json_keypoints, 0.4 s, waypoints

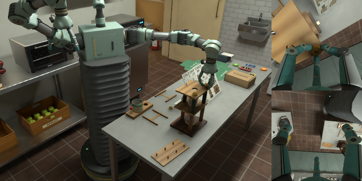R 363 -267 607, 0 0 -100, 0 100 0, 142, tips 0 -82 147, 71 41 147, -71 41 147. L 553 514 303, 0 0 -100, -37 93 0, 32, tips 0 23 146, 20 -13 146, -21 -13 146. Base. Camera 1543 -372 1001, -80 33 -51, 38 92 -1
{"right": {"points": [363.3, -267.2, 727.3, 363.3, -348.1, 607.2, 363.2, -186.0, 607.4], "thumb": [0.0, -81.8, 146.7], "index": [70.7, 40.8, 146.7], "middle": [-70.7, 40.8, 146.7]}, "left": {"points": [552.9, 513.5, 423.4, 543.9, 537.5, 303.4, 563.1, 489.6, 303.5], "thumb": [0.0, 23.4, 145.7], "index": [20.1, -12.7, 146.4], "middle": [-20.7, -12.6, 145.9]}, "base": [0.0, 0.0, 0.000]}

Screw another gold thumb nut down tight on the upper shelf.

{"right": {"points": [363.5, -267.2, 727.3, 363.4, -348.0, 607.1, 363.3, -185.9, 607.4]}, "left": {"points": [552.3, 513.6, 423.4, 528.1, 518.7, 303.3, 578.2, 508.8, 303.6], "thumb": [0.0, 23.1, 145.5], "index": [19.6, -12.8, 146.0], "middle": [-21.0, -12.2, 145.6]}}
